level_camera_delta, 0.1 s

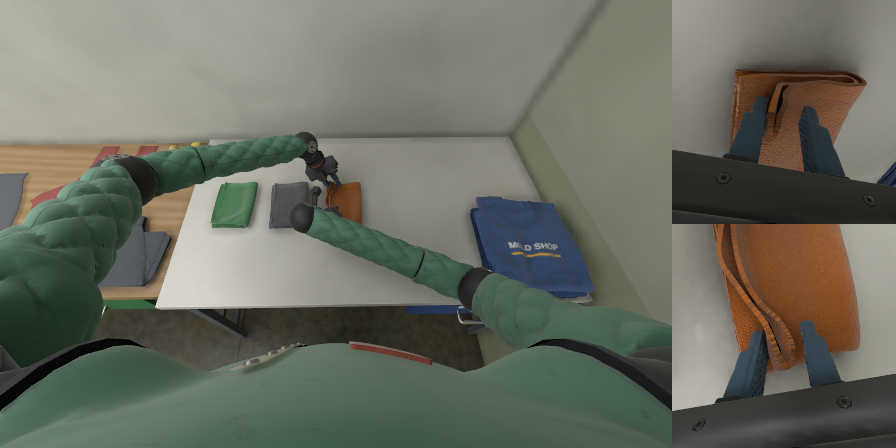R -4 812 524, 41 76 50, 88 -48 0, 30. L -5 813 672, 47 88 -9, 88 -47 0, 29. Base. Head 0 58. Camera 1674, 0 85 52, 100 0 0

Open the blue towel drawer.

R498500500500500502500 L498500500500500501500 B500500500 E500500
